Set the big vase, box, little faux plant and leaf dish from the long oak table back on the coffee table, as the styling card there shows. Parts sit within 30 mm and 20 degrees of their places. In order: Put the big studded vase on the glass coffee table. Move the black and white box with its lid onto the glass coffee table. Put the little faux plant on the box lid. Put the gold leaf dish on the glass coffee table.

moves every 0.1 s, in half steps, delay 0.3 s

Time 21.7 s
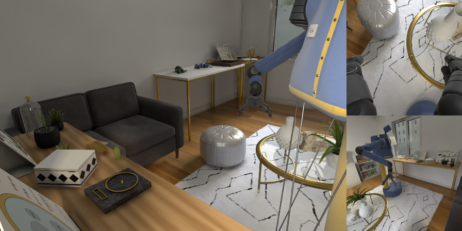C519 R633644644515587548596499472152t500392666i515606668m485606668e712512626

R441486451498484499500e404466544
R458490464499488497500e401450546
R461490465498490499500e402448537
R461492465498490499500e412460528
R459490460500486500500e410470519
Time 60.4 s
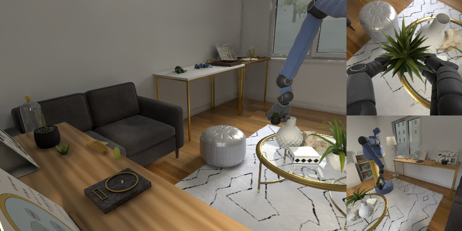C519 R679658636513579560597501477055t500459676i515537678m485537678e704487608

R538532475499522497500
R520516486
hold
R503500499
hold
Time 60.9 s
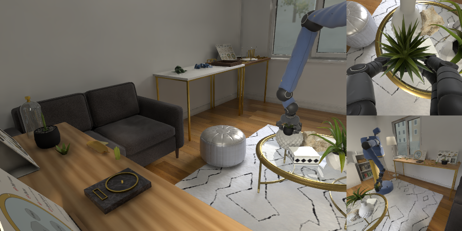C519 R694671627529579554587501451055t500459676i515537678m485537678e699499607

hold
hold
R503500499
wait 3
R516512503
R533530509
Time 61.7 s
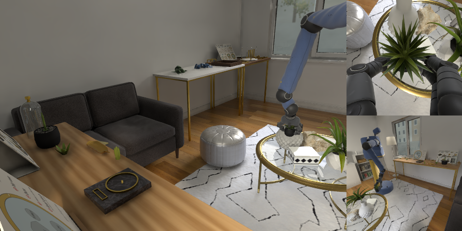C519 R694671626530579553587500451055t500459676i515537678m485537678e699499607

R553554517
R569570522502500501500
R584582526
R588586527
R586584526
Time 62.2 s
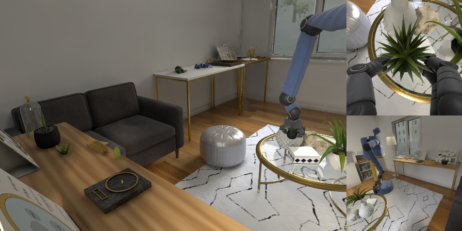C519 R704682630531578554587500451055t500459676i515537678m485537678e698506606

R575574522
R554558515e494554487
R535544510
R519534507
R516530503
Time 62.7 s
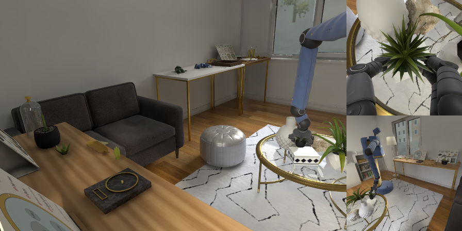C519 R724702636531578554587500451055t500459676i515537678m485537678e698522603

R508528501
R507528498
R506516500
hold
Rt500531491i500475493m500476495
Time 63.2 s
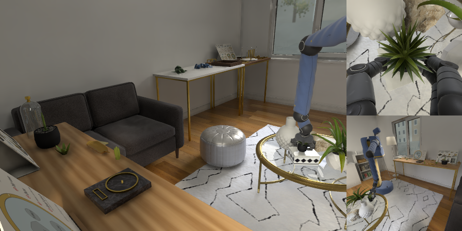C519 R727710637530579554587500451055t500459676i515537678m485537678e697530601

hold
Rt500523494i500481495m500482496
R500502500t500508499i500493499m500494499
R499498502t500499500i500501500m500501500
Rt500498500i500502500m500502500
Rt500497500i500503500m500503500
Rt500497500i500504500m500504500
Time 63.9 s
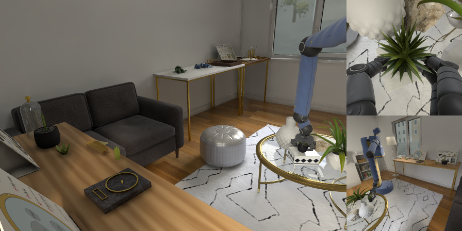C519 R728710638531578554587500451058t500457677i515538678m485538678e697530601

R503498499t500488500i500514500m500514500
Rt500481500i500521500m500521500
R500498500t500476500i500525500m500525500
Rt500480500i500523500m500523500
R499496497t500487500
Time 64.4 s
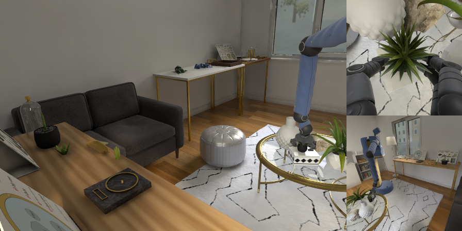C519 R728710638530578554587500451084t500445677i515551678m485551678e697530601

R495488485
R487474472
R479462458
R473454450
R468450446
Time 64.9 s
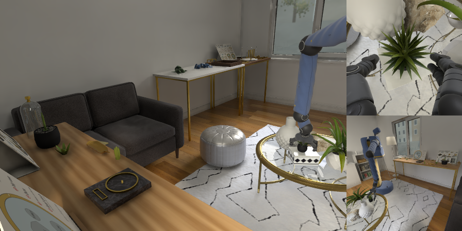C519 R726707635530579554587500451126t500425677i515574678m485574678e697527602

R470450447
R476460455
R482470466
R490484481
hold
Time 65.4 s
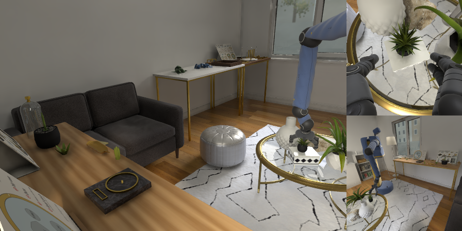C519 R719695623530579554587500451127t500424677i515574678m485574678e698517604

R501502498
hold
hold
hold
R485486499497498501500t500510500i500492500m500493500
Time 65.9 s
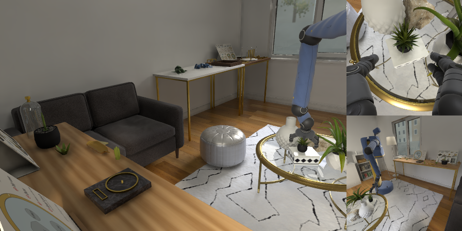C519 R718693621530578554587500451127t500424677i515574678m485574678e698516605

R468472501495496502500t500514500i500488500m500489500
R445452506490492503500i500488500m500489500
R428438506488490504500i500488500m500489500
R412422509485488505500t500503500i500488500m500489500
R404418508483486507500t500503500i500488500m500489500
R396418512483484507500t500506500i500495500m500490500
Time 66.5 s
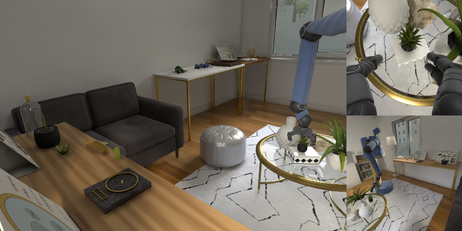C519 R709686621527581551589499454103t500437677i515562678m485563678e699505606

R394424511483484507500t500508500i500495500m500495500
R390430512481482506500t500509500m500497500
R385436512481482506500t500499500i500497500m500497500
R383438512481482506500t500510499i500489499m500489499
R383438512481484506500t500502500i500499500m500499500e520474498
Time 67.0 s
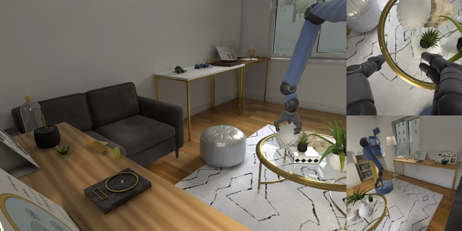C519 R683666624516589542594498467082t500445677i515550678m485550678e705483608

R388434511482484504500t500512498i500494499m500494499
R388428511482484504500t500499500i500505500m500505500
R392420511482484502500
R397418508484484503500
R401414510484484503500
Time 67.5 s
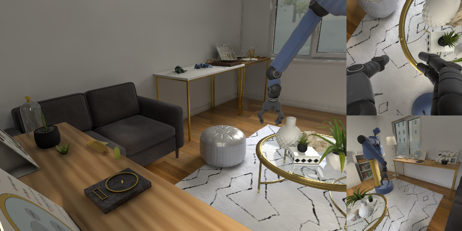C519 R652649627507596528598498482067t500454676i515543678m485544678e709476607

R406412509484486503500
R407408510487486502500
R410406508487486502500
R413402507487488502500
R414402508487488500500
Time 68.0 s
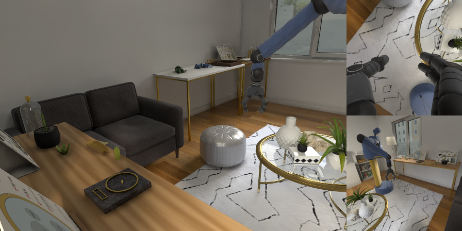C519 R626627630502599514600498496075t500450677i515548678m485548678e709474607

R423408507487488500500
R435418504490490499500
R453438502494492500500
R468460501496496499500
R485482499498498499500
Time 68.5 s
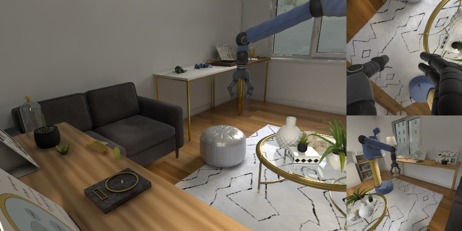C519 R604602632500600503600500508075t500450677i515548678m485548678e703480607

R496494499
hold
hold
hold
B504497506
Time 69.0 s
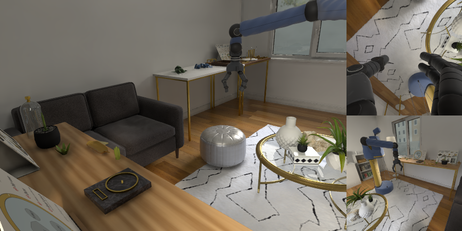C519 R598595632500600500599500511075t500450677i515548678m485548678e700483607

B511492516
B518487528
B526482540
B533477551
B540473560
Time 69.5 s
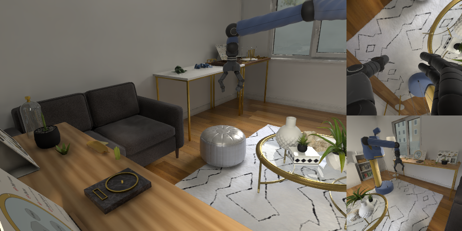C519 R585594629500600500599500515075t500450677i515548678m485548678e687483609

B545470568
B549468575
B552466579
B555465582
B555465582
